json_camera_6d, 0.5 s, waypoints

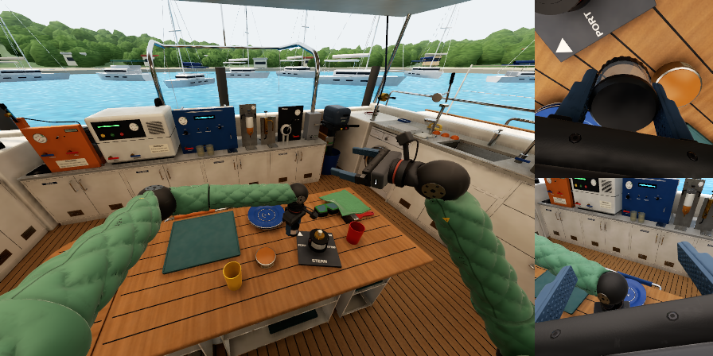R 237 -51 533, -63 -28 73, 72 -56 41, 110. L 119 239 835, -1 84 54, -72 37 -59, 57. Camera 812, 0 -84 -54
{"right": {"position": [0.237, -0.051, 0.533], "rotation": [-0.299, -0.778, -0.552, 0.719, -0.564, 0.407], "gripper": 0.110}, "left": {"position": [0.119, 0.239, 0.835], "rotation": [0.694, 0.391, -0.604, -0.720, 0.366, -0.590], "gripper": 0.057}}

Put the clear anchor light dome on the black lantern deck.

{"right": {"position": [0.237, -0.051, 0.533], "rotation": [-0.300, -0.778, -0.553, 0.718, -0.565, 0.406], "gripper": 0.110}, "left": {"position": [0.242, 0.226, 0.838], "rotation": [0.937, 0.194, -0.290, -0.349, 0.504, -0.790], "gripper": 0.047}}
